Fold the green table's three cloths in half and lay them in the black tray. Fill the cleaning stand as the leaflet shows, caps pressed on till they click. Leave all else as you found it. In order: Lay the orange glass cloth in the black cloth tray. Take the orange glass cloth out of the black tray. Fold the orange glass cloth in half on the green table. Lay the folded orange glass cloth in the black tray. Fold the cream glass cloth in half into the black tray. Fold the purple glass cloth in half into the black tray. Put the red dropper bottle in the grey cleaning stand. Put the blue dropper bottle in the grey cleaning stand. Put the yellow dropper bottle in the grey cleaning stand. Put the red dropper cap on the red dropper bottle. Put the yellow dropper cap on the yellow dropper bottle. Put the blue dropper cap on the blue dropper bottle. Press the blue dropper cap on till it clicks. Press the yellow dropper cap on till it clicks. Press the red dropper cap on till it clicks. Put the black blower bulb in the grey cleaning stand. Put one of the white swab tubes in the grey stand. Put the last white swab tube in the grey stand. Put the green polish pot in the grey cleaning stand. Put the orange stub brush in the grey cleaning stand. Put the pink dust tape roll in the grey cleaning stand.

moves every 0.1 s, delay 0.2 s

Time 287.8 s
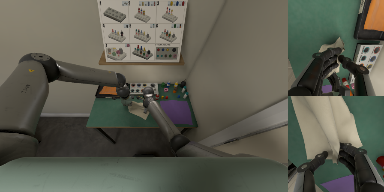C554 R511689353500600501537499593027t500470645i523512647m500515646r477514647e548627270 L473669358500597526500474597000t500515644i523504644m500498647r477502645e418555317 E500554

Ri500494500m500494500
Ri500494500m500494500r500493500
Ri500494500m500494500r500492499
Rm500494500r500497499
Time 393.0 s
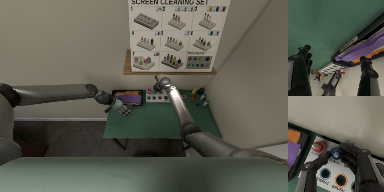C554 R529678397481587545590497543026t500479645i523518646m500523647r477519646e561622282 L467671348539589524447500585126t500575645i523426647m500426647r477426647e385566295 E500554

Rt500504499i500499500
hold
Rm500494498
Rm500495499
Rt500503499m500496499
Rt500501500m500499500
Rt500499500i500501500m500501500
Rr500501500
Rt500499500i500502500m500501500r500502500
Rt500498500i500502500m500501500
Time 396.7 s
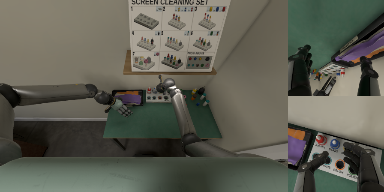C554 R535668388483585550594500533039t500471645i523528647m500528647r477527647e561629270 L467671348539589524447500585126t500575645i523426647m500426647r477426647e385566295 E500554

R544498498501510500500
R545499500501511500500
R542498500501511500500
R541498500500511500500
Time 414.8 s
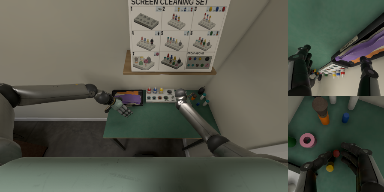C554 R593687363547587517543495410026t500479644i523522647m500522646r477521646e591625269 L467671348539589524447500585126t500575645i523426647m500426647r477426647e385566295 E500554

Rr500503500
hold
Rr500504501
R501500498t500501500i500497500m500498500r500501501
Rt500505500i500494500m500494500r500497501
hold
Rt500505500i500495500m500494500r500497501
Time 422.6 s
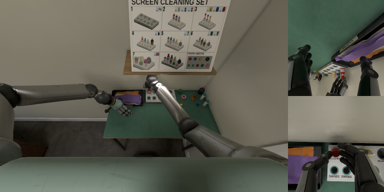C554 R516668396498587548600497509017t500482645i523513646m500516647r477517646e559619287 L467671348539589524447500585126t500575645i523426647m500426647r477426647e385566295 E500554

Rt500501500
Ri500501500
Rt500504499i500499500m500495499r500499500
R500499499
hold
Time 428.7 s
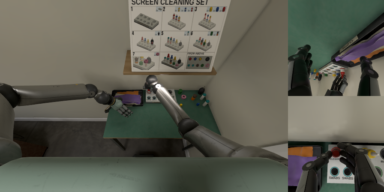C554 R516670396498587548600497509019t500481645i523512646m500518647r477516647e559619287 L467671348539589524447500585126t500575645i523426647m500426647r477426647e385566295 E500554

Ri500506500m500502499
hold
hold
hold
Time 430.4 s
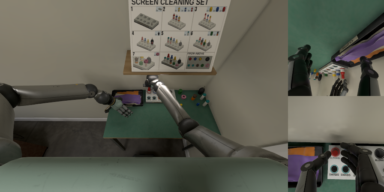C554 R517664396498587548600497509023t500479645i523520646m500520647r477519647e559619287 L467671348539589524447500585126t500575645i523426647m500426647r477426647e385566295 E500554

R504499499t500506500i500494500m500495500r500495500
R503499499t500506500i500494500m500495500r500495500
Rt500506500i500495500m500495500r500495500
Rt500506500i500494500m500495500r500495500
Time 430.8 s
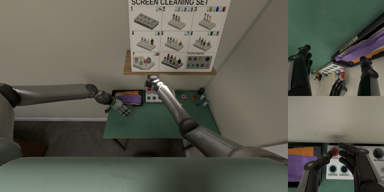C554 R518664396498587548600497509010t500486645i523514647m500514647r477514647e559619286 L467671348539589524447500585126t500575645i523426647m500426647r477426647e385566295 E500554

Rt500506500i500494500m500495500r500495500
Ri500494500m500495500r500495500
Rt500501500i500498500m500497500r500498500
Rt500509496i500495498m500495498r500495498
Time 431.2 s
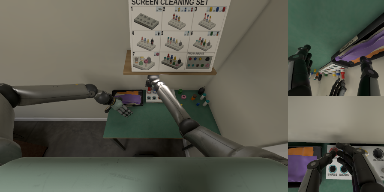C554 R518664396498587548600497509000t500492645i523508647m500509647r477508647e559619286 L467671348539589524447500585126t500575645i523426647m500426647r477426647e385566295 E500554

Rt500519489i500490495m500489495r500490495
Rt500522487i500489495m500488494r500489495
Rt500514493i500495498m500490496r500495498
R501500499t500504498i500503502m500493498r500503502
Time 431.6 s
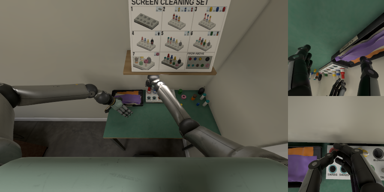C554 R518664396498587548600497509000t500497643i523500644m500509647r477501644e559619286 L467671348539589524447500585126t500575645i523426647m500426647r477426647e385566295 E500554

R501501499t500497501i500507504m500495499r500507504
R501502499i500506503m500496499
R501503499
R501503499
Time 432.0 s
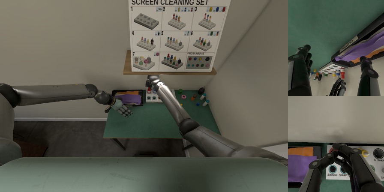C554 R518665396498587548600497509000t500496644i523501645m500510648r477502645e559619286 L467671348539589524447500585126t500575645i523426647m500426647r477426647e385566295 E500554

R501504498t500505497i500498499m500494498r500498499
R501505498t500516491i500492496m500488495r500492496
Rt500524483i500487493m500482491r500487493
R502504499i500488494
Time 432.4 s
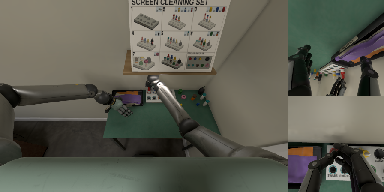C554 R518666397498587549600497509000t500497643i523502646m500510648r477503646e559619287 L467671348539589524447500585126t500575645i523426647m500426647r477426647e385566295 E500554

Rt500515490i500496498m500484493r500496498
Rt500507496i500503502m500485494r500503502
Rt500504498i500506503m500485494r500505503
Rt500505497i500504502r500504502
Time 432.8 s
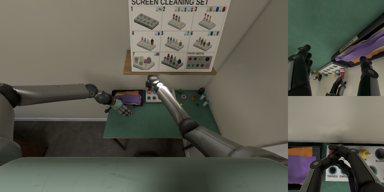C554 R518667397498587548600497509000t500505638i523491640m500513648r477492640e559619286 L467671348539589524447500585126t500575645i523426647m500426647r477426647e386566295 E500554

Rt500507496m500484493r500501500
Rt500507497m500484494
Rt500509495i500499499m500483493r500499499
Rt500510494m500482492
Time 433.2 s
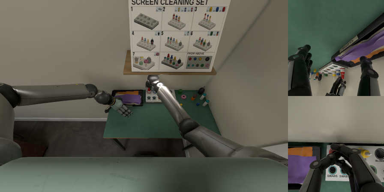C554 R518667397498587548600497509000t500504639i523496642m500513648r477496642e559619286 L467671348539589524447500585126t500575645i523426647m500426647r477426647e385566295 E500554

Rt500509495m500482493
Rt500509495m500481493
Rt500510494i500499500m500481492r500499500
R501498499t500508495m500481492
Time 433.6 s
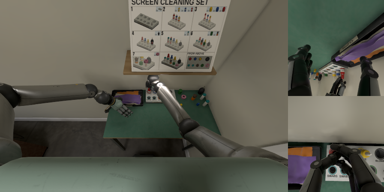C554 R518667397498587548600497509000t500505639i523495642m500513649r477495642e559619286 L467671348539589524447500585126t500575645i523426647m500426647r477426647e385566295 E500554

R501496498i500500501r500500501
R501494498t500507497m500482493
R502494497501500500500t500505497i500502501m500483493r500502501
R503495494503500500500t500502499i500503501m500484494r500503501
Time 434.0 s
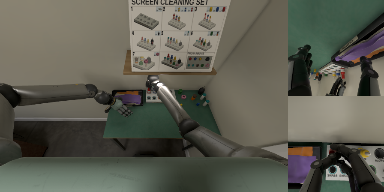C554 R518666396498587548600497509000t500505639i523495642m500513649r477495642e559619286 L467671348539589524447500585126t500575645i523426647m500426647r477426647e385566295 E500554

R504496490504500500500t500499500i500504502m500486495r500504502
R504497490503500501500t500504498i500501500m500484494r500501500
R503499492502500501500t500509495i500497499m500482493r500497499
Rt500509495
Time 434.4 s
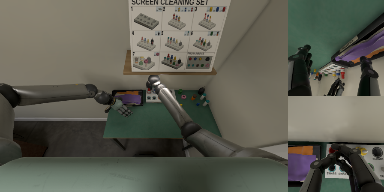C554 R519664394498585552599496509000t500503640i523498644m500512649r477498644e562621283 L467671348539589524447500585126t500575645i523426647m500426647r477426647e385566295 E500554

R501500498t500502498i500501500m500486494r500501500
Rt500494502i500506503m500491497r500506503
Rt500492502i500507503m500492497r500507503
Rt500493503m500493498r500506503
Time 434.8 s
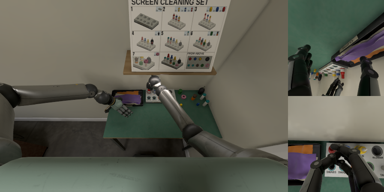C554 R519664392498585553600497509000t500503640i523496643m500513649r477496643e563623281 L467671348539589524447500585126t500575645i523426647m500426647r477426647e385566295 E500554

Rt500495502i500503501r500503501
R502499497m500495498
R506499490t500491502i500506501m500501499r500506501e509503495
R511499481t500482502i500515501m500510499r500514501e514507487
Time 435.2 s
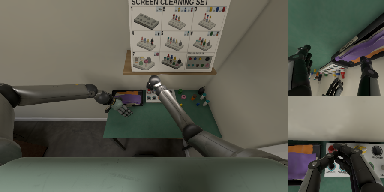C554 R520664392498585553600497509000t500498642i523502645m500510649r477503646e563623281 L467671348539589524447500585126t500575645i523426647m500426647r477426647e385566295 E500554

R518500474t500477502i500518501m500513500r500517501e516511478
R524501470i500517500m500514499r500516500e517512473
R528502473500501499500e515511473
R532502477r500506500e513509475
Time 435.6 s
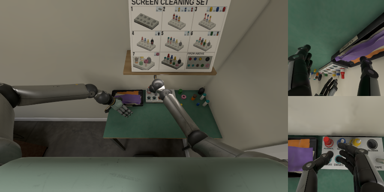C554 R525665384498585553600497509020t500481644i523516647m500519648r477516647e569626275 L467671348539589524447500585126t500575645i523426647m500426647r477426647e385566295 E500554

R535503481499501499500t500498500e511507477
R538504483498502499500m500500499e508506478
R540505485m500499500e505506479
R542505486499502500500t500501501m500499500e504505479
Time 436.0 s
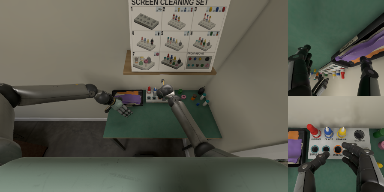C554 R540666374500585552600496507034t500473644i523524646m500525647r477524647e576631263 L467671348539589524447500585126t500575645i523426647m500426647r477426647e385566295 E500554

R542506487499502500500
R540506487499502499500
R541507486
R542508485499502499500
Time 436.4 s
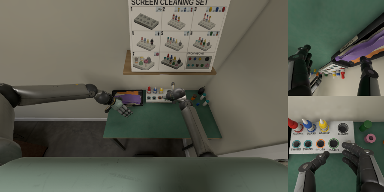C554 R558669369501586551600495505033t500474645i523524646m500524647r477524647e577633253 L467671348539589524447500585126t500575645i523426647m500426647r477426647e385566295 E500554

R541510485499502500500
R539512487500502500500
R530516491500502500500
R520518497e511499499
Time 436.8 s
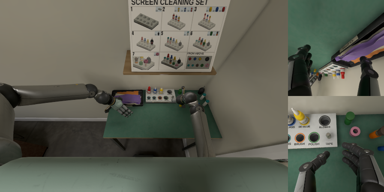C554 R576673363503587550600495502032t500474645i523524646m500524647r477524647e575635245 L467671348539589524447500585126t500575645i523426647m500426647r477426647e385566295 E500554

R512517501
R505514502
R502508500
hold
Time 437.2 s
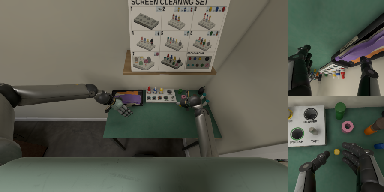C554 R584681362504587549600495501032t500474645i523524646m500524647r477524647e578634243 L467671348539589524447500585126t500575645i523426647m500426647r477426647e385566295 E500554

hold
hold
hold
hold
hold
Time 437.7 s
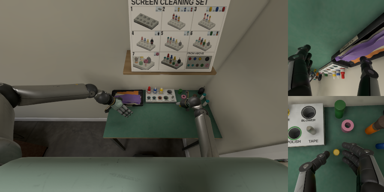C554 R584682362504587550600495501032t500474645i523524646m500524647r477524647e579634243 L467671348539589524447500585126t500575645i523426647m500426647r477426647e385566295 E500554

R499500500
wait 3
R500501499
R501503500
R501505500
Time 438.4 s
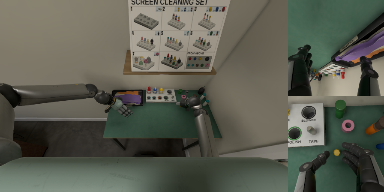C554 R584683362504587550600495501032t500474645i523524646m500524647r477524647e579634244 L467671348539589524447500585126t500575645i523426647m500426647r477426647e385566295 E500554

R501506500
R501507500
R501506500
R500504500
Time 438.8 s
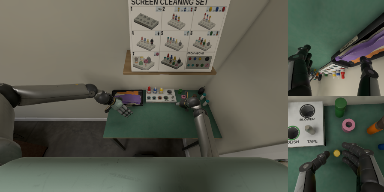C554 R584685363504587550600495501032t500474645i523524646m500524647r477524647e579634244 L467671348539589524447500585126t500575645i523426647m500426647r477426647e385566295 E500554

R500503499
hold
hold
hold
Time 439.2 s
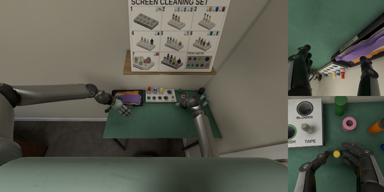C554 R584687363504587550600495501032t500474645i523524646m500524647r477524646e580634244 L467671349539589524447500585126t500575645i523426647m500426647r477426647e385566295 E500554

Rt500504500i500497501m500496500r500497500
R501500498t500506500i500496501m500495500r500495500
Ri500496500m500495500
Rt500506500i500494500m500494500r500495500
Rr500495500
Rt500504498i500498499m500498499r500497499
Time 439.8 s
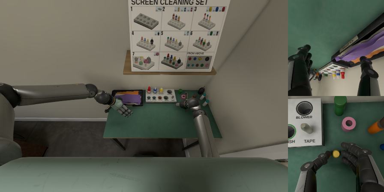C554 R584687363504587550600495501024t500479645i523521647m500520647r477522647e580634244 L467671349539589524447500585126t500575645i523426647m500426647r477426647e385566295 E500554

Rt500507497i500497498m500496498r500494498
Rt500509496i500497498m500495498r500494498
Rt500509497i500496499m500494498
Rt500510496i500496499m500491497r500495499
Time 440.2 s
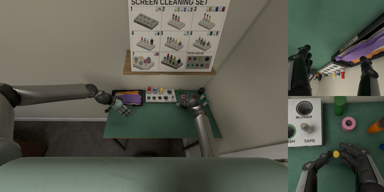C554 R584687363504587550600494501018t500483644i523517646m500518647r477520647e580634244 L467671349539589524447500585126t500575645i523426647m500426647r477426647e385566295 E500554

Rt500509497r500496499
Rt500506498i500499500r500498500
R500498499t500503500i500502501m500493498r500502501
R501490499t500502500m500495499r500501500
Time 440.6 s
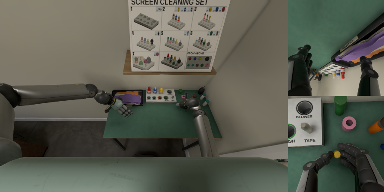C554 R584687363504587550600495501015t500486643i523512645m500519647r477515645e580634244 L467671349539589524447500585126t500575645i523426647m500426647r477426647e385566295 E500554

R500481500t500500501i500503501r500501500
R494471503500499500500t500499500m500496499r500501500
R488466506500498500500i500502501
R483470510501498500500t500502499i500500501m500496499
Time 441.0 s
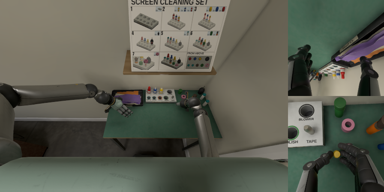C554 R584683363504587550600495501017t500484645i523514645m500519647r477516646e579634244 L467671348539589524447500585126t500575645i523426647m500426647r477426647e385566295 E500554

R478477515501497500500m500495499
R476484519501497500500
R475488522502498500500m500496499e505495523
R474491525502498500500e506493526
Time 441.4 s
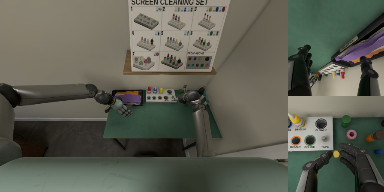C554 R577671367502586550600495504017t500483645i523515646m500518647r477516646e574634249 L467671349539589524447500585126t500575645i523426647m500426647r477426647e385566295 E500554

R473492527501498500500e502492529
R472493526501498500500e498491529
R471493525501497500500e496491528
R471493524500497500500e493490529
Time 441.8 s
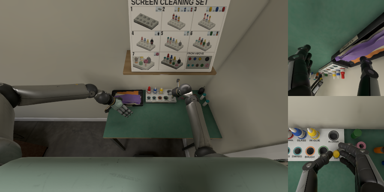C554 R565667379501585552600494508017t500483645i523515647m500517647r477516646e575632260 L467671348539589524447500585126t500575645i523426647m500426647r477426647e385566295 E500554

R471494522499497500500e491489530
R473495521499497500500
R477497518499497500500
R484498514498498500500
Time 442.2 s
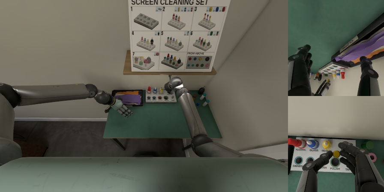C554 R552664390499586552599494512017t500483645i523515647m500517647r477516646e573627272 L467671348539589524447500585126t500575645i523426647m500426647r477426647e385566295 E500554

R489499510
R495499504
hold
hold
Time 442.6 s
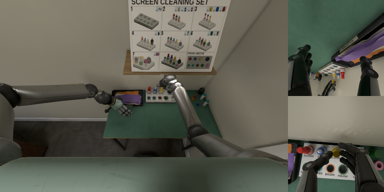C554 R544664396498587549599494515017t500483645i523515647m500517647r477516646e569623281 L467671348539589524447500585126t500575645i523426647m500426647r477426647e385566295 E500554

hold
hold
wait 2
R501500499t500505498i500499499m500495498r500499500
R501500499499500500500t500506498r500498500
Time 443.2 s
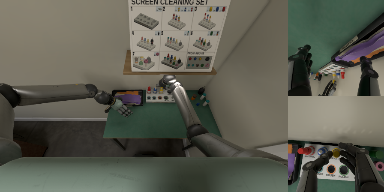C554 R543664397498587550599494515017t500483645i523515647m500517647r477516646e569623281 L467671348539589524447500585126t500575645i523426647m500426647r477426647e385566295 E500554

R502500499498500500500m500494498
R501501500498500500500i500499500
R501503499498500499500
R501503499
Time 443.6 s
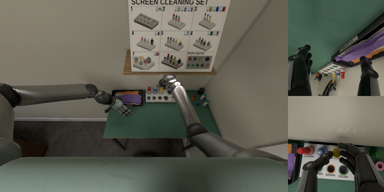C554 R544664397498588548599494515016t500484644i523514646m500518647r477515646e568623281 L467671348539589524447500585126t500575645i523426647m500426647r477426647e385566295 E500554

R501505499
R501507498
R501506498
R500504499
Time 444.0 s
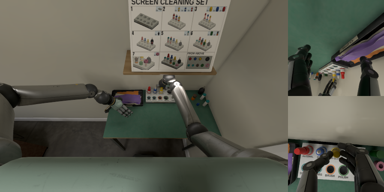C554 R543667397499588547599494515016t500484644i523513646m500518647r477515646e568622282 L467671348539589524447500585126t500575645i523426647m500426647r477426647e385566295 E500554

R500502499t500504499
hold
hold
hold
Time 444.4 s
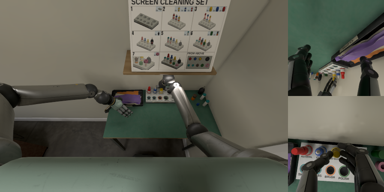C554 R543668397499588547599494515016t500484645i523513646m500518647r477515646e568622282 L467671348539589524447500585126t500575645i523426647m500426647r477426647e385566295 E500554

hold
R502499498
Ri500501500
hold
hold
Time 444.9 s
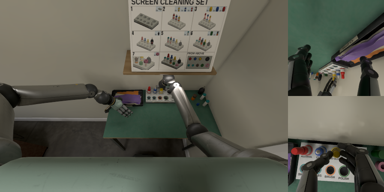C554 R544668397499588547599494515016t500484645i523513646m500518647r477515646e568622282 L467671348539589524447500585126t500575645i523426647m500426647r477426647e385566295 E500554

R500506499t500504499
R500511499
R501508499
Ri500499500
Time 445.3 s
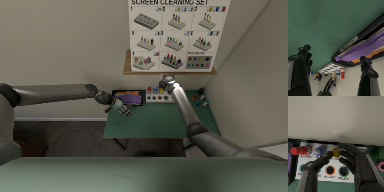C554 R544670397499588547599494515016t500484645i523514646m500518647r477515646e568622282 L467671348539589524447500585126t500575645i523426647m500426647r477426647e385566295 E500554

R501501498t500505499m500493499r500499500
Rt500506498m500493498
Rt500507497i500498499m500492497r500498499
R501500499
R501498499t500507498m500491498
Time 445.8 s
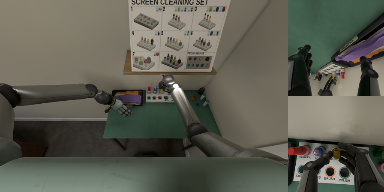C554 R543671397499588547599494515015t500485645i523513646m500517647r477514646e568622282 L467671348539589524447500585126t500575645i523426647m500426647r477426647e385566295 E500554

R501496499i500499500m500490497r500499500
R501495499t500504499m500491497r500500501
Rt500501500i500502501m500492498r500502501
Rm500494499
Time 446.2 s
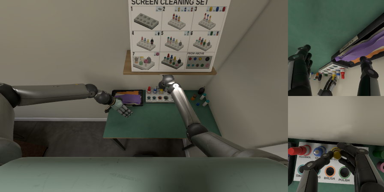C554 R543671397499588547599494515014t500486644i523512645m500518647r477513645e568622282 L467671348539589524447500585126t500575645i523426647m500426647r477426647e385566295 E500554

Rt500501500m500495499
Rm500494498
hold
Rm500495498
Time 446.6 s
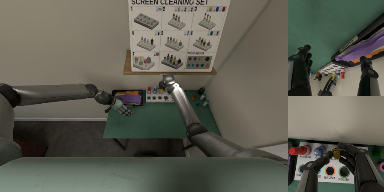C554 R544670397499588547599494515016t500484645i523513646m500517647r477514646e568622282 L467671348539589524447500585126t500575645i523426647m500426647r477426647e385566295 E500554

hold
R501497499
R501495499
R500494499
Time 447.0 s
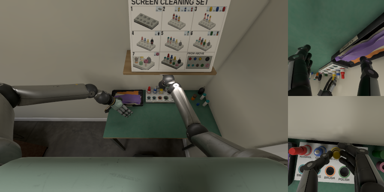C554 R544670397499588547599494515016t500483645i523513646m500517647r477514646e568622282 L467671348539589524447500585126t500575645i523426647m500426647r477426647e385566295 E500554

R500495498
hold
R501500499
R501502499
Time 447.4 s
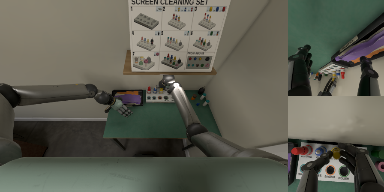C554 R543668397499588547599494515016t500483645i523513646m500517647r477514646e568622282 L467671348539589524447500585126t500575645i523426647m500426647r477426647e385566295 E500554

R501505499
R501506499
R501504499
hold
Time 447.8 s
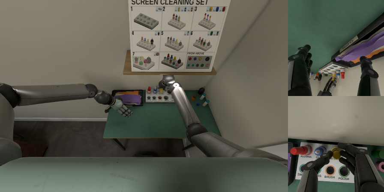C554 R544669397499588547599494515016t500483645i523513646m500517647r477514646e568622282 L467671348539589524447500585126t500575645i523426647m500426647r477426647e385566295 E500554

hold
hold
Rt500501499m500498499
Rt500501500m500499500
Rt500499500m500501500r500501500
